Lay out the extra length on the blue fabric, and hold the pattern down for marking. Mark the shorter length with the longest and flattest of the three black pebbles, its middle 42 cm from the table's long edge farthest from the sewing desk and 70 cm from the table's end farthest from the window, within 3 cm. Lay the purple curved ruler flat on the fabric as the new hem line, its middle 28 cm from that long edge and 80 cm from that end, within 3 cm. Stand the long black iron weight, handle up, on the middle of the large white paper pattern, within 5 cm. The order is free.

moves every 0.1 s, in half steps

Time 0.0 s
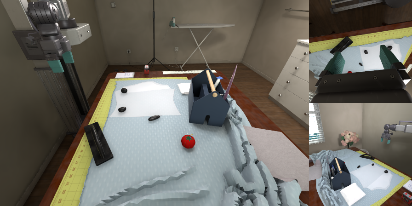C536 R403557396500600500493500600094e393508419

hold
R500502500
R500510500e500510500
R500522500e500522500
R500536500e500536500
R500546500e500544500
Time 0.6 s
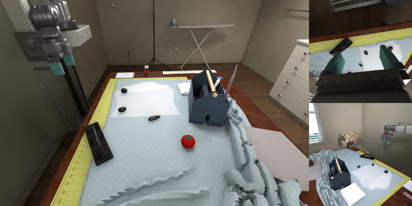C536 R403560396500600500493500600094e393512419

R500556500e500550500
R500564500e500550500
R500564500e500550500
R500566500e500550500
R500564500e500550500
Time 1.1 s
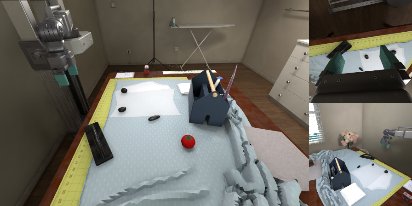C536 R403573396500600500493500600094e393524419

R500562500e500550500
R500562500e500550500
R500564500e500550500
R500564500e500550500
R500562500e500550500
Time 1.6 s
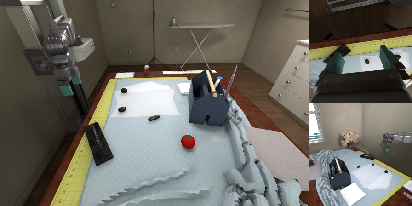C536 R403585396500600500493500600094e393536419

R500564500e500550500
R500562500e500550500
R500564500e500550500
R500562500e500550500
R500564500e500550500
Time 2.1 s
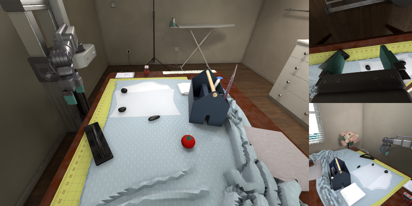C536 R403598396500600500493500600094e393549419

R500562500e500550500
R500560500e500550500
R500552500e500550500
R500538500e500538500
R500522500e500522500
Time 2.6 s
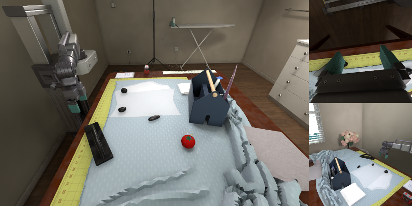C536 R403610396500600500493500600094e393561419

hold
hold
hold
R510500489496506498467
R519500476494514495500
R529500459488524492500
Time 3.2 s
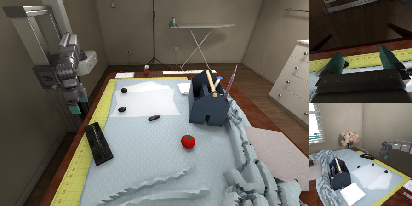C536 R404610394501600498497502600094e394562418

R536498449486530488500
R542498443485534486500
R543496441485536486500
R543494441486536484500
R542492443486534484500
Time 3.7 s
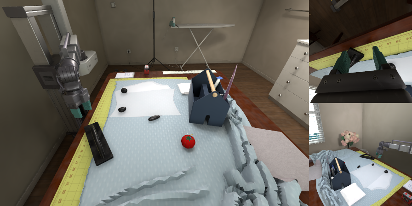C536 R413610382508599486522512597061e399562411

R542492443486534482500
R542490443487534480500
R543490443488534479500
R543488445488534479500
R543488445489532477500
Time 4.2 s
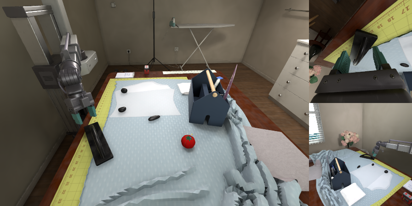C536 R423608368517594472551516585061e405562404

R541486444489532477500
R541486444490532475500
R540484446492532476500
R539484448493530474500
R538482450493530474500
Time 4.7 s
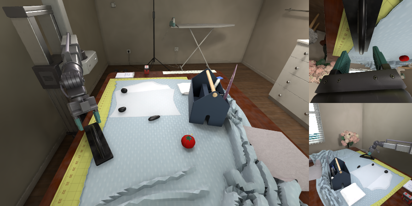C536 R434604354527587458576508564061e410562397

R531486460494524477500
R524488469496518485500
R513492482498510490500
hold
hold
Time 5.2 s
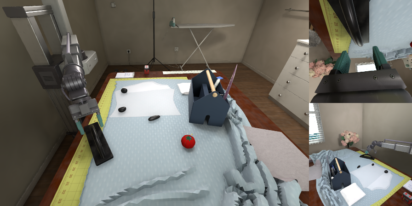C536 R439602347531582452585499553061e413562393

hold
hold
R500504500
R500518500e500518500
R500536500e500534500
R500550500e500546500
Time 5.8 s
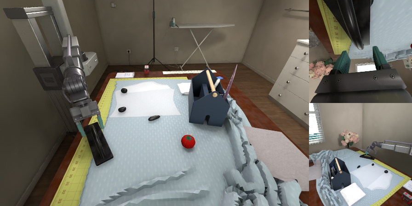C536 R439605347531582452585500553061e413565393

R500552500e500550500
R500546500e499546502
R500530500e499530502
hold
hold
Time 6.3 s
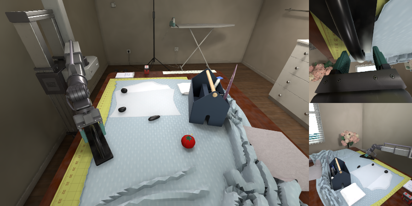C536 R439614347531582452584500553061e413574393

hold
R500500500500500500460
R500500500500500500460
R500500500500500500460
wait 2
R500500500500500500460
R500500500500500500460
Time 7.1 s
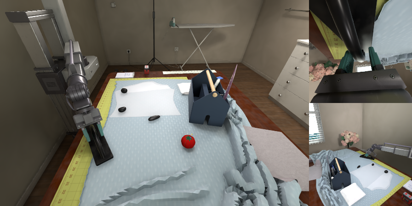C536 R439614347531582452585500553038e413574393

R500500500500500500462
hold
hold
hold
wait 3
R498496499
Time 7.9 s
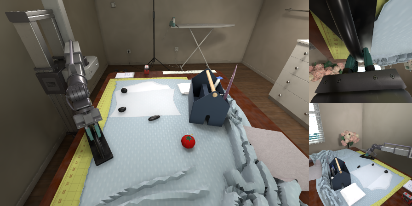C536 R439614347531582452584500554019e413574393

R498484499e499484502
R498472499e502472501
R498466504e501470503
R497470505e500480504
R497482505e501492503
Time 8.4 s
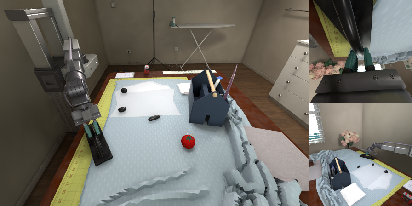C536 R439609347531582452585500553019e412568393

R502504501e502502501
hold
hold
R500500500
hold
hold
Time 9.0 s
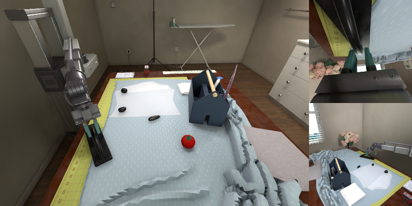C536 R439609347531582452584500553023e412569393

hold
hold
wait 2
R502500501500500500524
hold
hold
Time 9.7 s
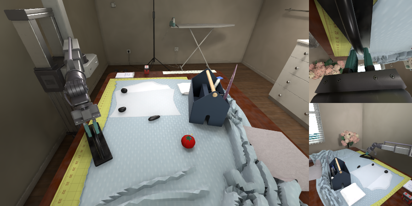C536 R438609347531582451585500553019e412569393

hold
hold
hold
hold
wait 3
R500502500
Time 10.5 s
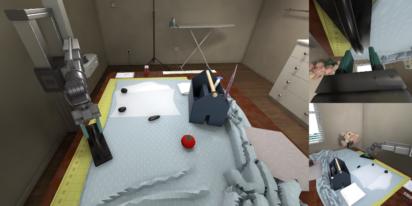C536 R439609347531582451585500553043e413569393

R500512500e500512500
R500526500e500524500
R500532500e500532500
R500524500e500524500
hold
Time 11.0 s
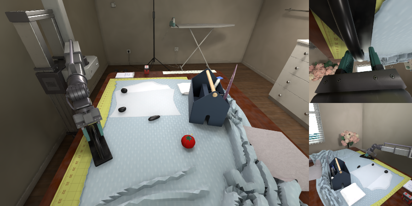C536 R439614347531582451585500553043e413574393

hold
hold
R500498500500500500460
R500500500500500500460
R500500500500500500460
hold
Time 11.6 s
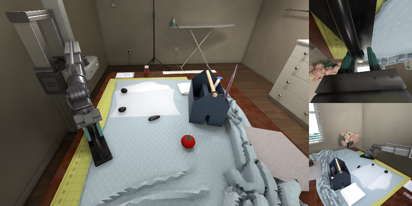C536 R439614347531582451585500553030e413574393

R500500500500500500465
hold
hold
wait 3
R502498501
R502490501e500488500
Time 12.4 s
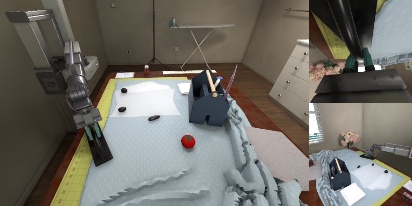C536 R438614347531582451585500553019e412574393

R502476501e501476498
R500466500e500468500
R496470503e497472501
R496478504
Re499498502
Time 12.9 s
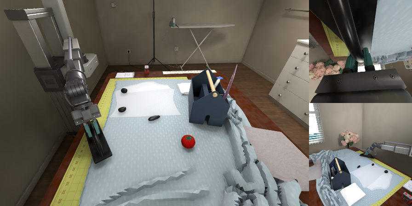C536 R439608347531582452585500553019e413568393

Re500504500
Re500508500
Re500508500
Re500508500
Re500508500
hold
R498488504
R498474504
R498460504e496472503
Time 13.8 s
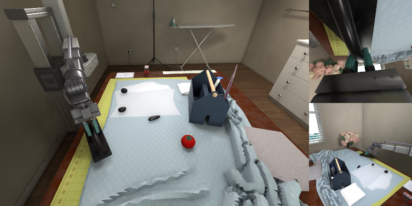C536 R439606347531582452585500553019e413566393

R498460504e500470500
R498472504e500480500
Re501496498
hold
hold
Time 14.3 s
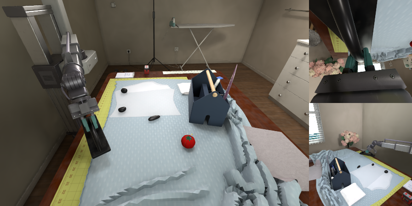C536 R439601347531582452585500553019e413561393

hold
R500496504
R507496512e508506506
R517498524e516506517
R532500538502500501500e530508530
R546500552e540506540
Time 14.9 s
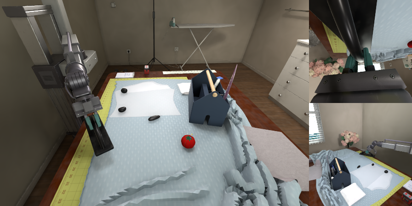C536 R442601351530582452585500553019e415561396

R559500567e550506552
R568500580502498501500e558506564
R571500586504498502500e562506568
R571500586e562506568
R571498586e561506570
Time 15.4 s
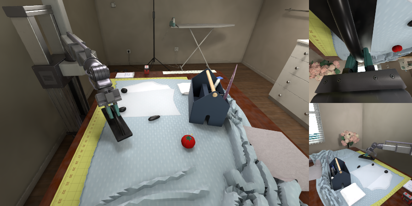C536 R458602368529583453585500553019e429561411

R570498588e560506572
R569498590502500501500e560506572
R567498591e558506573
R566498593e557506575
R563498594e551508577
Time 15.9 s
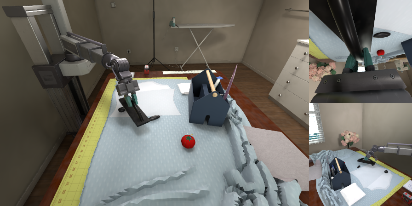C536 R475602389529584454585500553019e443561429

R558498595498498499500e548508579
R555496596e544508582
R548496602e538506586
R542496605499500497500e532506589
R526496606e517508593
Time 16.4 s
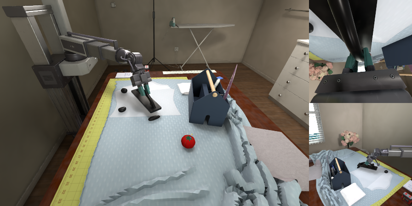C536 R489601412529583453585500553019e454561450

R510494605e503508593
R493496595498498499500e488506583
R481496580e476508571
R474498557e471508550
R473496540e474506534
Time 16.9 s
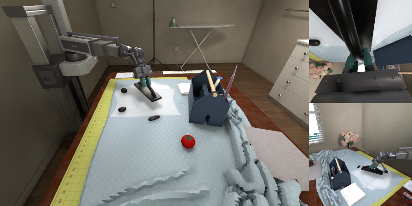C536 R488601433531582452585500553019e451561468

R483496521e483506516
R491498509e492508507
Re500508500
Re498508499
Re500508500
Re500508500
Re500508500
R496502503e496512507
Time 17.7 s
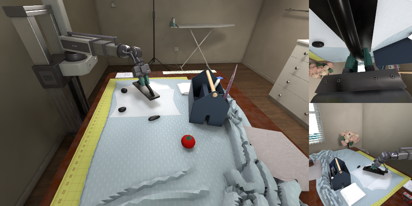C536 R486601435530582452584500553019e449561470

R496516503e496522504
R499534502e499534502
R499548502e500546500
R499552502e499550502
R496546503e496550504
